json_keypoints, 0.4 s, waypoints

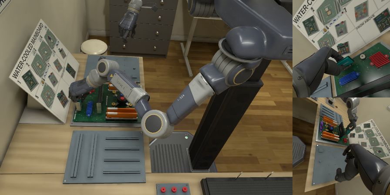R 384 -305 162, 0 0 -100, 50 87 0, 32, tips 15 15 109, 16 80 109, 6 44 74, -10 40 66, -21 39 60. L 599 38 60, 7 0 -100, -100 0 -7, 1, tips 15 -39 123, 24 -55 125, 7 -55 125, -10 -43 56, -22 -42 51. Base. Camera 424 746 825, -12 -69 -72, -99 6 10
{"right": {"points": [383.8, -305.6, 281.8, 371.0, -328.0, 161.8, 396.7, -283.0, 161.8], "thumb": [15.3, 14.9, 108.5], "index": [15.7, 79.6, 108.9], "middle": [6.5, 43.7, 73.9], "ring": [-9.8, 40.1, 65.8], "little": [-21.0, 39.4, 59.9]}, "left": {"points": [590.9, 37.8, 179.7, 589.0, 37.6, 59.3, 609.8, 37.7, 60.7], "thumb": [14.9, -38.8, 123.1], "index": [23.6, -54.5, 125.0], "middle": [6.7, -54.7, 124.9], "ring": [-10.0, -43.4, 55.7], "little": [-21.6, -41.8, 51.1]}, "base": [0.0, 0.0, 0.000]}

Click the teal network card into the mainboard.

{"right": {"points": [383.9, -305.6, 281.7, 371.0, -328.2, 161.7, 396.9, -283.1, 161.7], "thumb": [15.3, 14.7, 108.6], "index": [15.7, 79.8, 108.9], "middle": [6.5, 43.7, 74.0], "ring": [-10.0, 40.2, 65.8], "little": [-20.7, 39.4, 60.0]}, "left": {"points": [587.6, 42.0, 174.6, 589.7, 39.0, 54.3, 609.6, 38.9, 56.3], "thumb": [23.6, -87.4, 87.7], "index": [17.7, -27.2, 109.7], "middle": [3.9, -27.6, 106.7], "ring": [-10.2, -43.7, 55.4], "little": [-21.2, -41.8, 51.1]}, "base": [0.1, 0.1, 0.000]}
